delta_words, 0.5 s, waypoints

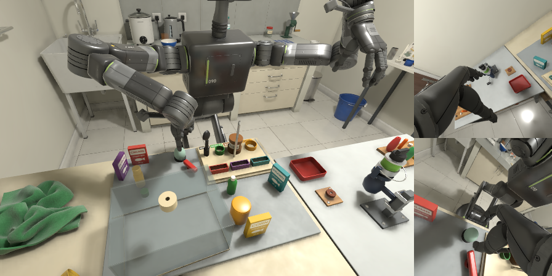R -87 458 535, 0 100 0, -11 0 99, 57, tips 15 11 124, 23 83 125, 6 83 125, -10 40 66, -21 39 60. L 444 224 585, 0 100 0, -31 0 95, 96, tips 15 12 123, 21 -106 124, 4 -106 125, -13 -107 122, -28 -104 102. Base. Camera 550, 2 64 77, 100 -2 0

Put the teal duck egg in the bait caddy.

R left 3 down 3 near 4 cw 1 open 1t500499500i500500500m500499499r500500500l500500500 L right 0 tipaway 0 B499500500
